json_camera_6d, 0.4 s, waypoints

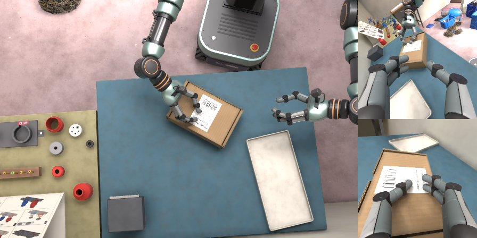R 55 -17 1225, 67 63 39, -52 77 -36, 20, tips 0 -19 146, 12 18 146, -12 18 147. L 320 -40 1129, -87 -7 48, 37 -75 56, 36, tips 0 27 145, 12 -26 147, -12 -26 147. Base. Camera 2161, 0 -15 -99
{"right": {"position": [0.055, -0.017, 1.225], "rotation": [0.533, -0.040, -0.845, -0.517, 0.775, -0.363], "gripper": 0.020, "thumb": [0.000, -0.019, 0.146], "index": [0.012, 0.018, 0.146], "middle": [-0.012, 0.018, 0.147]}, "left": {"position": [0.320, -0.040, 1.129], "rotation": [-0.324, -0.662, -0.676, 0.367, -0.746, 0.555], "gripper": 0.036, "thumb": [0.000, 0.027, 0.145], "index": [0.012, -0.026, 0.147], "middle": [-0.012, -0.026, 0.147]}, "base": [0.000, 0.000, 0.000]}

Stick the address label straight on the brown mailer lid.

{"right": {"position": [0.056, -0.017, 1.222], "rotation": [0.533, -0.040, -0.845, -0.518, 0.775, -0.363], "gripper": 0.020, "thumb": [0.000, -0.020, 0.146], "index": [0.012, 0.018, 0.146], "middle": [-0.012, 0.018, 0.146]}, "left": {"position": [0.320, -0.039, 1.129], "rotation": [-0.323, -0.661, -0.677, 0.366, -0.747, 0.555], "gripper": 0.036, "thumb": [0.000, 0.027, 0.145], "index": [0.012, -0.025, 0.147], "middle": [-0.012, -0.026, 0.146]}, "base": [0.000, 0.000, 0.000]}
